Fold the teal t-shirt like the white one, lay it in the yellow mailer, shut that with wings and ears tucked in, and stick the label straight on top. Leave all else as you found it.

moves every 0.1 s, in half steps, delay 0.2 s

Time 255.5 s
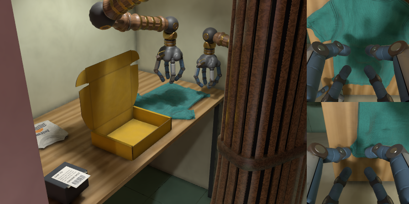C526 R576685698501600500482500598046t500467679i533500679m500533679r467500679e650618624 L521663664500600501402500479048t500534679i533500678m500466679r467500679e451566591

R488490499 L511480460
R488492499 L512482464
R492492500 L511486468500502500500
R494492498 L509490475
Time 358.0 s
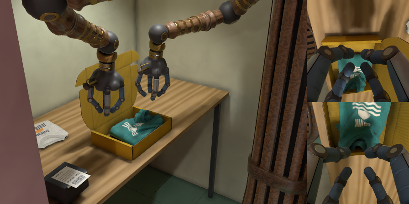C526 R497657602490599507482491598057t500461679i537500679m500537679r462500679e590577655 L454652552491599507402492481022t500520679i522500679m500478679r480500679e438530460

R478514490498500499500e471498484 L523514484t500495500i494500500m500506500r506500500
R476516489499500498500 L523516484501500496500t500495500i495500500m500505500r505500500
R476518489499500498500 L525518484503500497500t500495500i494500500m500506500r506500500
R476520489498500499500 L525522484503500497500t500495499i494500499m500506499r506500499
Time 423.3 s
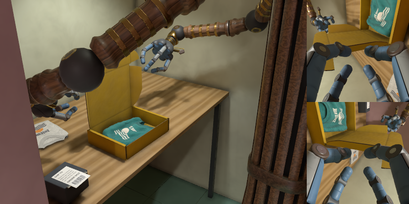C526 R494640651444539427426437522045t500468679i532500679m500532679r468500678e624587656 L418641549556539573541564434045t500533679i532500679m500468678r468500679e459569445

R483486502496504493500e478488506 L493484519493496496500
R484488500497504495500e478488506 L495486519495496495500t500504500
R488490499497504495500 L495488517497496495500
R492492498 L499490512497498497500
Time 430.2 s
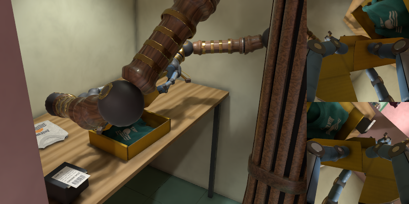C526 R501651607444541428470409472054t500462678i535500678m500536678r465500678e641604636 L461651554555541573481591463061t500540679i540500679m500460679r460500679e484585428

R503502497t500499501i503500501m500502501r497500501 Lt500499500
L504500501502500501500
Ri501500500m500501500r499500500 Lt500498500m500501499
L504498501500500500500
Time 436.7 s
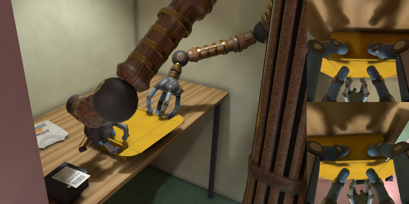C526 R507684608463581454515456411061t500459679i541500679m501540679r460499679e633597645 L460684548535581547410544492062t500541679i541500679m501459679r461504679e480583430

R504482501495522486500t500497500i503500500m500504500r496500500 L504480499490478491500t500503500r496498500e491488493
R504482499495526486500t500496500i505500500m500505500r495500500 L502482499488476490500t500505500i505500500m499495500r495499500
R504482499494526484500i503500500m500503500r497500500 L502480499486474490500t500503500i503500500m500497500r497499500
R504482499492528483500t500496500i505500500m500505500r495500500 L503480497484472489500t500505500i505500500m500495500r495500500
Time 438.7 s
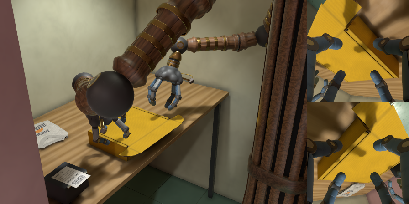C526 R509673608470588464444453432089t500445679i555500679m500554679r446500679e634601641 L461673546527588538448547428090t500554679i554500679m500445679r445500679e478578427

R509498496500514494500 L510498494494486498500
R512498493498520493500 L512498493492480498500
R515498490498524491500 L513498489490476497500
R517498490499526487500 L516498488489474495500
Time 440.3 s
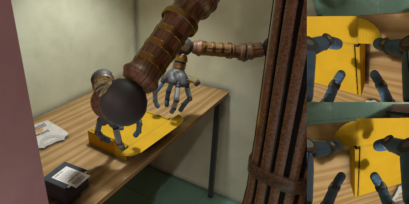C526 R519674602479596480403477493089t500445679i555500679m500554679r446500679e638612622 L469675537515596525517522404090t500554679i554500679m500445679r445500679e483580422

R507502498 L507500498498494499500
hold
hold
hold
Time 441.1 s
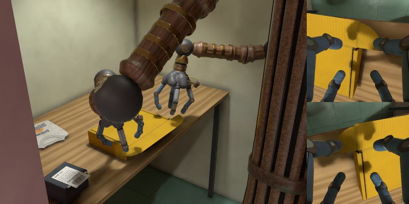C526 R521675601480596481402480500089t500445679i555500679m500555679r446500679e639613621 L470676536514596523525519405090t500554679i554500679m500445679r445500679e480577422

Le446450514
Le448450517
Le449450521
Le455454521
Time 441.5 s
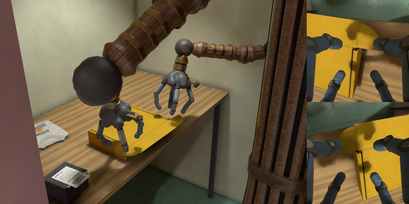C526 R521675601480596481402480500089t500445679i555500679m500555679r446500679e639613621 L470676536514596523525519405090t500554679i554500679m500445679r445500679e469566425

hold
hold
hold
hold
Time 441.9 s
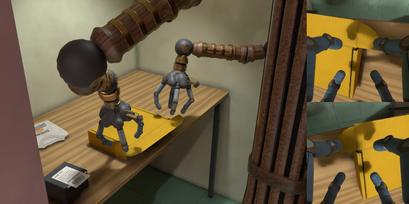C526 R521675601480596481402480500089t500445679i555500679m500554679r446500679e639613621 L470676536514596523525519405090t500554679i554500679m500445679r445500679e463560427

Re495490519
Re492478543
R504500501500500500500e491472556
Re489470555
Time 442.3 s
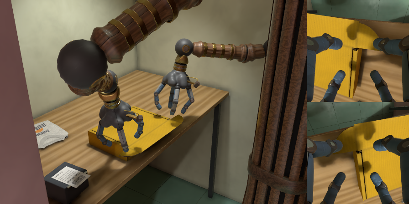C526 R521675601481596481402480500089t500445679i555500679m500555679r446500679e638611625 L470676536514596523525520405090t500554679i554500679m500445679r445500679e463560427

Re487466555
Re485464554
Re483462553
R502498501e482462551
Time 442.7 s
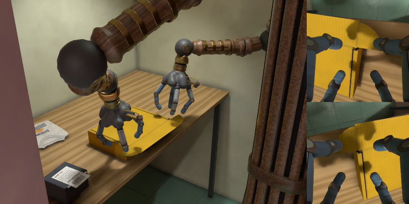C526 R521675601481596481402481500089t500445679i555500679m500554679r446500679e636604637 L470676536514596523525519405090t500554679i554500679m500445679r445500679e463560427

Re480460550
Re481466540
hold
hold
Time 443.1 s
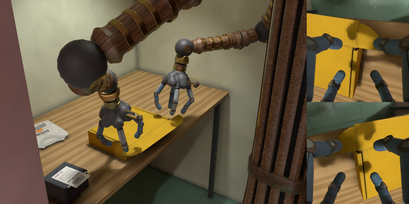C526 R521675601481596481402480500089t500445679i555500679m500555679r446500679e633596648 L470676536514596523525519405090t500554679i554500679m500445679r445500679e463560427

hold
R504502499 L502502501
R502506501 L502506501
R502512501 L504512501
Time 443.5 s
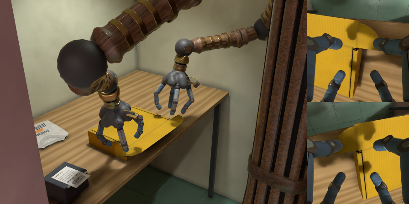C526 R521676601481596481402480500089t500445679i555500679m500555679r446500679e633595648 L470676536514596523525519405090t500554679i554500679m500445679r445500679e463560427

R502518501 L502516501
R504518501 L502516499
R504516499 L502516499
R504514499 L502514499500500500500
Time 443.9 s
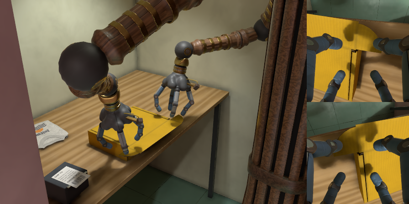C526 R521679601481596481402480500089t500445679i555500679m500555679r446500679e633596647 L470679536514596523525519405090t500554679i554500679m500445679r445500679e464562428

R502512501 L502512499
R501510502497500503500 L502510499502500499500
R501510502495500505500 L502510501505500497500
R504510501495500505500 L500508500507500498500
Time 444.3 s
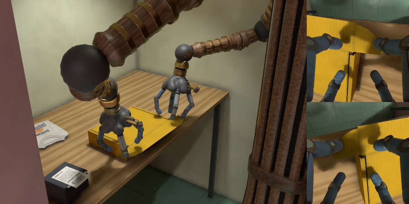C526 R521682601480596480402480500090t500445679i555500679m500555679r446500679e633597646 L470682536515596524525520405090t500554679i554500679m500445679r445500679e465563428

R504510501496500505500 L501508498507500498500
R504510501496500505500 L501508498507500496500
R504508501494500507500 L501508498507500496500t500501500
R503508503492500508500 L502508501507500496500
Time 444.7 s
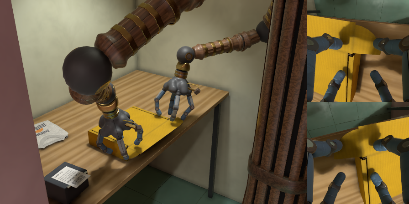C526 R521684602477594477403476501090t500445679i555500679m500555679r446500679e636597645 L470684536517594529525524406090t500554679i554500679m500445679r445500679e466564427

R501506502492500508500 L502508501507500496500
R501506502492500508500 L502506501510500494500
R502506501492500508500 L500504500512500493500
R502506501491500510500 L501506498512500493500
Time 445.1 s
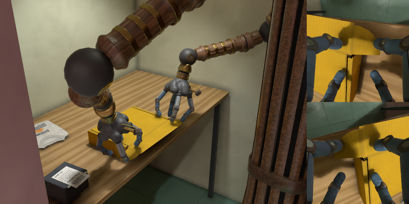C526 R521686602473592472404472502090t500445679i555500679m500555679r446500679e639598645 L470686536521592533526527407090t500555679i554500679m500445679r445500679e467564426

R502506501491500510500 L502506501512500495500
R502506501491500510500 L502504501512500495500
R501506502491500510500 L502504501512500493500e507506496
R502506501491500510500 L504504501510500492500
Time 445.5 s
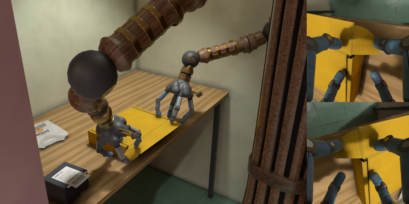C526 R520687602466587465406465505090t500445679i555500679m500555679r446500679e644598643 L469687536526587542528535410091t500555679i554500679m500445679r445500679e470566424

R500504500491500510500 L503504503510500494500
R501504498491500510500 L503504503512500495500
R501504498491502510500 L503504503512498495500
R501502498492502508500 L503502503510498494500t500499500
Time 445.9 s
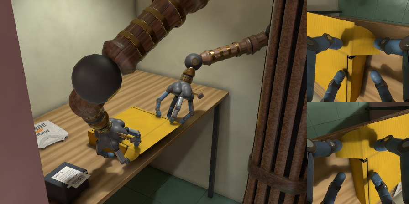C526 R520688602461583460409460507090t500445679i555500679m500555679r446500679e646598642 L470688537530583548529540413091t500556679i554500679m500445679r445500679e471567423

R501502496494500507500 L505502504507500496500
R499502496495500505500t500501500 L505502504507500498500
R499502496495500505500 L507502504505500497500
R500502494 L507500504505500497500t500498500
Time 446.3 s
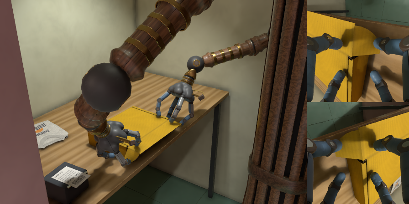C526 R519689601456578455411456510090t500445679i555500679m500555679r446500679e648599641 L470689537532578554531545416091t500556679i554500679m500445679r445500679e477572421

R500500492497500503500 L509500505
R500500492497500503500 L509500505502500499500
R502500494497500503500t500501500 L509500505502500499500
R502500494 L505498504502498499500
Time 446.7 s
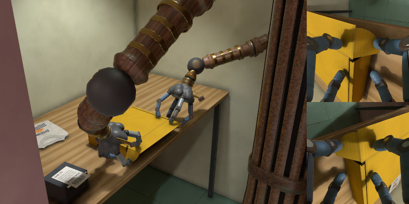C526 R519689599455576453412454511090t500445679i555500679m500555679r446500679e649600640 L471689538534576555532546417091t500555679i554500679m500445679r445500679e479574421

R501500496t500501500 L506498502
hold
hold
hold
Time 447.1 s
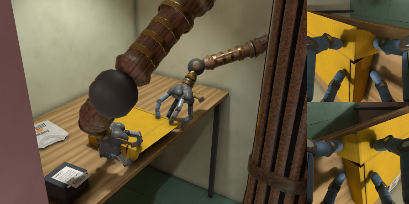C526 R519689599454575453412453511089t500446679i555500679m500555679r446500679e649600639 L472689539534575556533547418090t500555679i554500679m500445679r445500679e480575421

L503498503t500499499
R501500498
R501500496 L505500504
R499500496 L507500504
R499500496 L507500506
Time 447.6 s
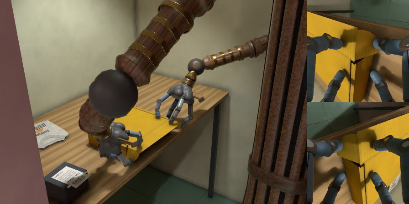C526 R518689598454575453412453511089t500446679i555500679m500555679r446500679e649601639 L472690539534575556533547418091t500555679i554500679m500445679r445500679e480575421

R499500496 L507500506
R501500496 L507500506t500498500i501501500
R501500496 L507500506
R501500496t500499500 L507500506500500500500m500501499
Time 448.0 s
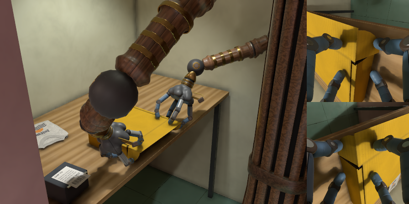C526 R518690598454575453412453511089t500446679i555500679m500555679r446500679e648601639 L473690540534575556533547418091t500555678i554499679m500445679r445500679e480576421

R501500498 Li500501500
hold
Lt500497500
hold
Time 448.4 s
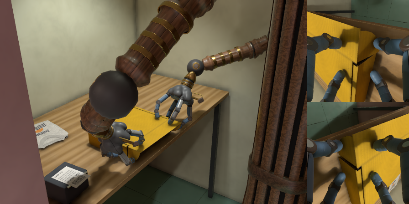C526 R517690597454575453412453511090t500445679i555500679m500554679r446500679e648601639 L474690541534575557533547418091t500556679i555500679m500445679r445500679e480576422

Lm499501500
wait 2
L504500501t500497499i499502500
hold
R501500498 L503500503m499501501
L505500504
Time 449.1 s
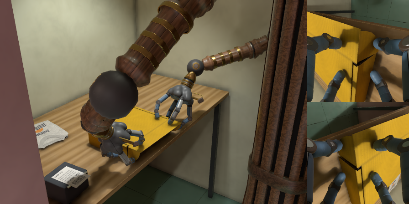C526 R517690597454575453412453511090t500445679i555500679m500555679r446500679e648601639 L474690541534575557533547418091t500555679i555500679m500445678r445500679e480576422

L505500504e490498508
R502502501t500500499 L505502504
L505502505t500496499i499501501
R502502499 L507502506
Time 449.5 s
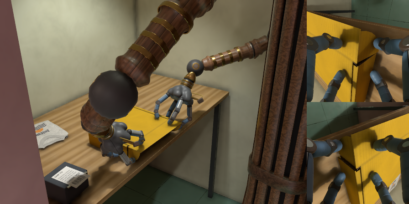C526 R517690597454575453412453511090t500445679i555500679m500555679r446500679e647601638 L474690541534575557533547418091t500555679i555500679m500445679r445500679e480576422

Rt500501500 Li499501501m499501500
Rt500500501i498500500m499499500r501500500
Rt500503500i493500499m499493499r507500499
Rt500507498i488500497m499488497r512500497
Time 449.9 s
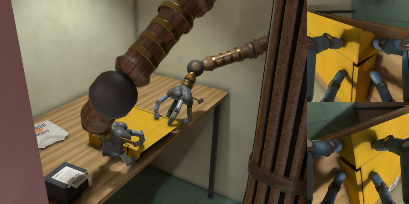C526 R517690597454575453413453511090t500445678i555500679m501555679r446500679e648601638 L474690542534574557533548418091t500555679i555500679m500445679r445500679e480576422

Rt500507498r510500497
Rt500505499i492499498m500491498r506500498 Li500501500
Rt500501500i497499500m499495500r503501500 Lt500495499
R502504499500500500500t500498501i500499501m499498501r501501501
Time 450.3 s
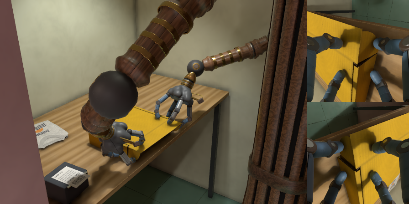C526 R517690597453575453413453511081t500450677i549501677m501550677r452499677e648601638 L474690542534574557533548418091t500555679i554500679m500445679r445500679e480576422

Ri501499501m499499501r499501501
Rt500498501m498500500 Lt500495498i500501499m499502500
Rt500498500i502498500r498501500 L503502503
Ri504498500m498503500r495501500
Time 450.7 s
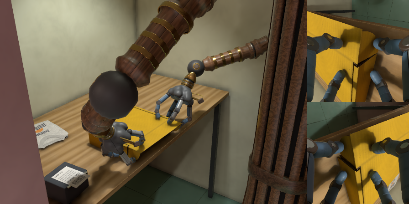C526 R517690597453574453413452511083t500448678i549502678m502550678r451499678e648601638 L474690542534574557533548418091t500555679i554500679m500445679r445500679e480577422

Rt500498500 L505502504
Ri503499501 Lt500495499m498502500
L505502505
L505502505
Li501500501
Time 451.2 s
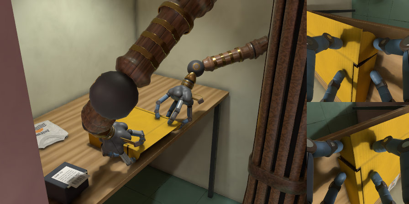C526 R517690597453575453413452511086t500447678i553500678m502552678r447500678e648602638 L474690542534574558533548419091t500555678i554500678m500445679r445500679e480577422

L507502504
hold
R500500500m498501501
R500498500t500498501i501499500m498502501r498500501 L503502503i499500500
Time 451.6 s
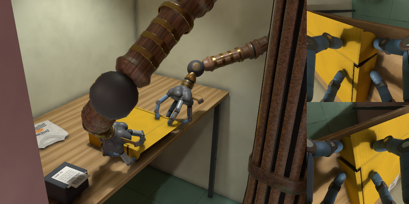C526 R517690597453575453413452511087t500446678i554501679m502553678r447500678e648602638 L475690542534574558533548419091t500555679i556500679m500445679r445500679e480577422

R501496502t500498501i503500500m499503501r497500501
R501494504t500498500i503500500m499503500
R501494504t500498500r498500500 Li499500500m498503500
R501494502
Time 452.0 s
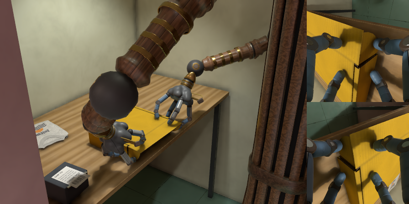C526 R517690597453575453413453511091t500445679i555500679m500555679r445500679e648601639 L475690543534574558533548419091t500555679i556500679m500445679r445500679e480577423

R501494502 Lt500495500i498500500
hold
hold
Rt500502500 Lt500496499m498505500
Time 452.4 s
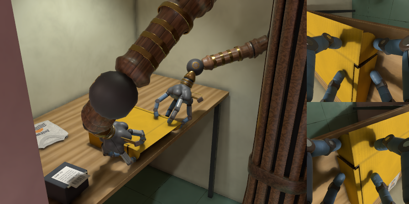C526 R517689598453575453413453511095t500441679i557500679m500557679r444500679e648601639 L475690543534574557533548419091t500554679i555499679m500444679r445500679e480577423

hold
Rt500503500 Lt500497499
Li498501500
Rt500503499
Rt500503499 Lm498506500
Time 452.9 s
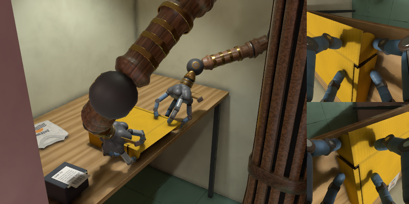C526 R517689598453575453413453511095t500442679i557500679m500557679r444500679e648601639 L475690543534574557533548419090t500554679i555499679m500444679r445500679e480577423

L504502501499502502500
R500500500501500502500t500503499 Li498501499
R500500500503500505500t500504499 L502504501499500504500t500497498i498502499m499506499
L502506501501500504500
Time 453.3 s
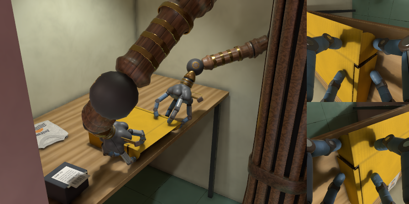C526 R517689598453575453413452511095t500442679i557500679m500557679r444500679e648601639 L475690543534574558532549419090t500554679i555499679m499444680r445500679e480577423

R502500501503500503500 L504506499501500504500
R502500501503500505500 L504504499501500504500t500498499
R502500501503500505500t500501500 L504504501501500504500t500498500
Rt500500501 L502506501501500504500i497503500m499506498
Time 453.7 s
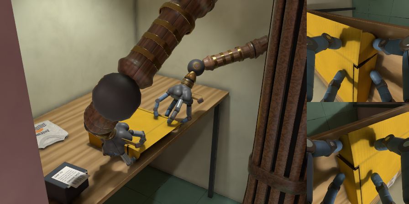C526 R516689598451575455414450510092t500445678i557500679m500557679r444500679e648601638 L475691543532574559531551420089t500554678i555499679m500445680r445500679e481578422

R500498500501500502500 Lt500499500i497503500
R500498500501500502500t500499500 L504506499499500504500t500499500
hold
Lt500500501i496504500m499504499
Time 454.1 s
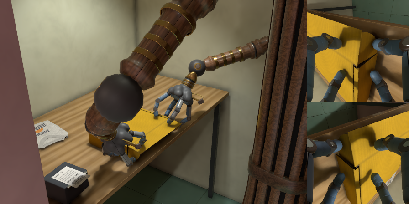C526 R516689599449574456415447509092t500445679i557500679m500557679r444500679e649601638 L475691543531574560530553421087t500553678i556499679m500447679r445500679e483578421

Rt500499500 Lt500501501
Lm499503499
Li496505500
Lt500501500
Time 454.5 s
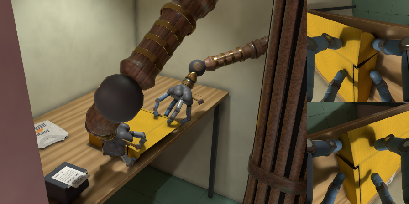C526 R516689599449574456415447509093t500444679i557500679m500557679r444500679e649601638 L475691543531574560530553421087t500553679i555499679m500447678r445500679e483578421

Lt500502500m499503500
Li496505500m499502500
R502500501
R504500501
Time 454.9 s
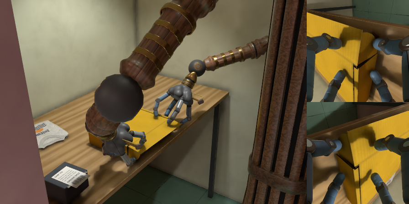C526 R516689599449574456415447509093t500443679i557500679m500557679r444500679e649601638 L475691543531574560530553421088t500554679i555499679m500447678r445500679e483578421

Li496506500
Lm499501500
R504498501 Li495506500
hold
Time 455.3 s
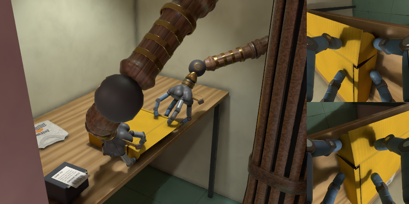C526 R516689599449574456415447509094t500443679i557500679m500557679r444500679e650601638 L475691543531574560530553421089t500555679i555499679m500447678r445500679e483578421

Lm499501501
R502500501 Lm499500501
hold
hold
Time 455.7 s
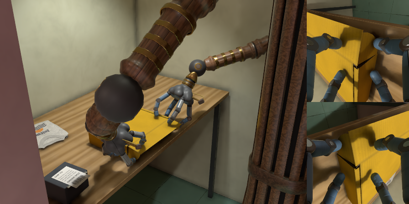C526 R517689599449574456415447509094t500443679i557500679m500557679r444500679e650601638 L475691543531574561530553421089t500555679i555499679m500447679r445500679e483578421

Rt500499501 Li495507499
Lm499499500
hold
Lt500499500
Rt500501500
L502504501499500502500
